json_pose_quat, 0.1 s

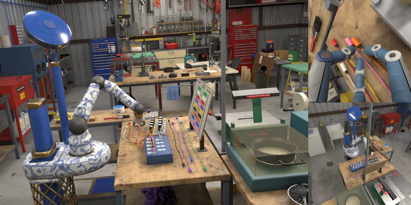R 417 399 939, -5 73 -68, 3 -68 -73, 20, tips 0 -17 147, 16 9 147, -16 9 147. Base. Camera 471 -1662 1685, 3 96 -27, 100 -6 -7
{"arm": {"position": [0.417, 0.399, 0.939], "rotation": [0.400, -0.916, -0.025, 0.018], "gripper": 0.020, "thumb": [0.000, -0.017, 0.147], "index": [0.016, 0.009, 0.147], "middle": [-0.016, 0.009, 0.147]}, "base": [0.000, 0.000, 0.000]}

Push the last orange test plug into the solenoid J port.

{"arm": {"position": [0.416, 0.403, 0.938], "rotation": [0.400, -0.916, -0.025, 0.017], "gripper": 0.019, "thumb": [0.000, -0.017, 0.146], "middle": [-0.015, 0.009, 0.147]}}
